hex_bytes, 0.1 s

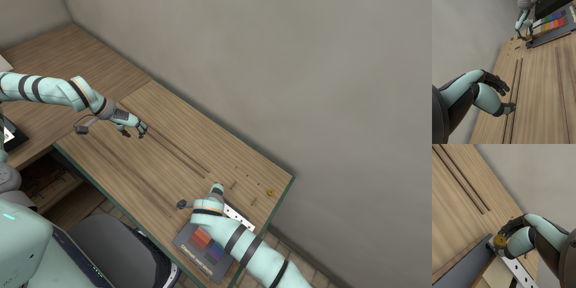R 67 679 191, -1 100 -1, 45 1 89, 19, tips 12 24 104, 20 56 105, 5 56 105. L -211 578 366, 0 100 0, -99 0 -12, 25, tips 13 -21 104, 20 -58 105, 5 -58 105. Base. Camera 1599, 10 85 51, 99 -11 0

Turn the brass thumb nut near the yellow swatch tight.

8078057FD806805889BDA8057F1801800800800800800800800800800800800800B0B800800800800800800800800800800800800
